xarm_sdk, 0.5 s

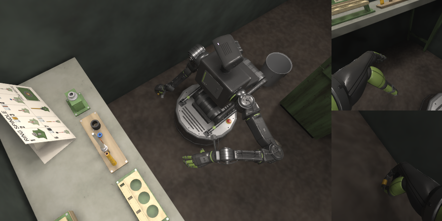R 180 -429 67, 0 0 -100, 38 -92 0, 5, tips 15 33 124, 16 60 125, 7 44 67, -9 40 59, -21 40 53. L 455 267 702, -8 -43 -90, -98 18 0, 96, tips 15 12 123, 21 -106 124, 4 -106 125, -13 -107 122, -28 -104 102. Base. Camera 814 390 2005, -28 -30 -91, -80 60 5
right.set_servo_cartesian([180.1, -428.6, 66.7, -179.8, 0.1, 22.4])
right.set_gripper_position(43)
right.move_thumb(15.1, 32.5, 124.0)
right.move_index(15.7, 60.5, 125.2)
right.move_middle(6.5, 44.3, 66.8)
right.move_ring(-9.4, 40.3, 58.7)
right.move_little(-20.9, 39.8, 53.3)
left.set_servo_cartesian([454.7, 267.1, 701.8, -179.9, -26.0, -100.7])
left.set_gripper_position(850)
left.move_thumb(15.1, 12.0, 123.1)
left.move_index(21.1, -105.7, 124.2)
left.move_middle(4.0, -106.2, 125.3)
left.move_ring(-12.5, -106.9, 121.5)
left.move_little(-28.1, -104.4, 102.2)
base.move(0.0, 0.0, 0.0)

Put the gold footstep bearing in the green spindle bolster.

right.set_servo_cartesian([186.0, -429.5, 125.3, -179.7, 0.0, 22.5])
right.set_gripper_position(0)
right.move_thumb(16.1, 43.8, 120.7)
right.move_index(17.4, 49.1, 121.5)
right.move_middle(6.6, 44.9, 62.8)
right.move_ring(-10.4, 41.3, 57.1)
right.move_little(-20.9, 40.7, 51.7)
left.set_servo_cartesian([454.8, 267.3, 701.7, -180.0, -26.0, -100.6])
base.move(0.1, 0.0, 0.0)
